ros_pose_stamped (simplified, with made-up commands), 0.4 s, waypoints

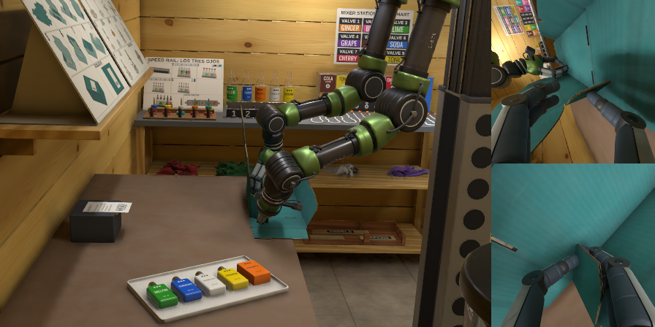R 487 -82 816, 31 20 -93, 60 71 36, 0, tips 0 1 141, 12 14 147, -12 11 146. L 488 160 866, 2 -94 -35, 30 34 -89, 41, tips 0 30 146, 12 -28 147, -12 -28 146. Base. Camera 628 1788 1422, -5 -96 -27, -100 4 3
right_pose: {position: {x: 0.4875, y: -0.0819, z: 0.8161}, orientation: {x: 0.346, y: 0.919, z: 0.152, w: 0.110}}
right_gripper: {position: 0.0000}
right_thumb: {thumb_x: 0.0000, thumb_y: 0.0006, thumb_z: 0.1409}
right_index: {index_x: 0.0115, index_y: 0.0140, index_z: 0.1475}
right_middle: {middle_x: -0.0115, middle_y: 0.0111, middle_z: 0.1465}
left_pose: {position: {x: 0.4879, y: 0.1596, z: 0.8659}, orientation: {x: 0.117, y: 0.813, z: -0.563, w: 0.095}}
left_gripper: {position: 0.0405}
left_thumb: {thumb_x: 0.0000, thumb_y: 0.0296, thumb_z: 0.1457}
left_index: {index_x: 0.0115, index_y: -0.0277, index_z: 0.1468}
left_middle: {middle_x: -0.0115, middle_y: -0.0283, middle_z: 0.1464}
base: {forward: 0.0000, left: 0.0000, turn_left: 0.000}

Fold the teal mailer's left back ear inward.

right_pose: {position: {x: 0.4857, y: -0.0810, z: 0.8069}, orientation: {x: 0.344, y: 0.921, z: 0.147, w: 0.103}}
right_thumb: {thumb_x: 0.0000, thumb_y: 0.0246, thumb_z: 0.1247}
right_index: {index_x: 0.0115, index_y: -0.0163, index_z: 0.1319}
right_middle: {middle_x: -0.0115, middle_y: -0.0156, middle_z: 0.1325}
left_pose: {position: {x: 0.4643, y: 0.0894, z: 0.8683}, orientation: {x: 0.053, y: 0.888, z: -0.436, w: 0.138}}
left_gripper: {position: 0.0399}
left_thumb: {thumb_x: 0.0000, thumb_y: 0.0287, thumb_z: 0.1457}
left_index: {index_x: 0.0115, index_y: -0.0280, index_z: 0.1468}
left_middle: {middle_x: -0.0115, middle_y: -0.0290, middle_z: 0.1463}
base: {forward: -0.0001, left: 0.0000, turn_left: 0.000}
